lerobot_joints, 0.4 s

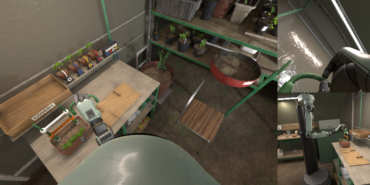R joints -39 -15 112 13 18 -16, 489 329 339, 82 53 -23, 17 16 97, 0, tips 22 43 128, 25 66 130, 8 52 79, -13 46 71. Torso joints 779. Base. Camera 102 1 929, 58 1 -81, 1 -100 0
{"j1.pos": -38.9, "j2.pos": -15.1, "j3.pos": 111.8, "j4.pos": 12.9, "j5.pos": 17.7, "j6.pos": -16.5, "grip.pos": 0, "thumb_x.pos": 21.9, "thumb_y.pos": 42.5, "thumb_z.pos": 128.0, "index_x.pos": 24.8, "index_y.pos": 66.4, "index_z.pos": 130.3, "middle_x.pos": 7.9, "middle_y.pos": 52.1, "middle_z.pos": 78.7, "ring_x.pos": -13.1, "ring_y.pos": 45.6, "ring_z.pos": 70.8, "t1.pos": 778.7, "forward.pos": 0.0, "left.pos": 0.0, "turn_left.pos": 0.0}

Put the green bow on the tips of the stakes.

{"j1.pos": -46.3, "j2.pos": -11.2, "j3.pos": 107.9, "j4.pos": 8.8, "j5.pos": 30.8, "j6.pos": -7.4, "grip.pos": 0, "thumb_x.pos": 23.4, "thumb_y.pos": 51.9, "thumb_z.pos": 123.4, "index_x.pos": 26.2, "index_y.pos": 57.0, "index_z.pos": 124.8, "middle_x.pos": 7.8, "middle_y.pos": 52.2, "middle_z.pos": 79.3, "ring_x.pos": -13.2, "ring_y.pos": 45.5, "ring_z.pos": 70.8, "t1.pos": 778.7, "forward.pos": 0.0, "left.pos": 0.0, "turn_left.pos": 0.0}
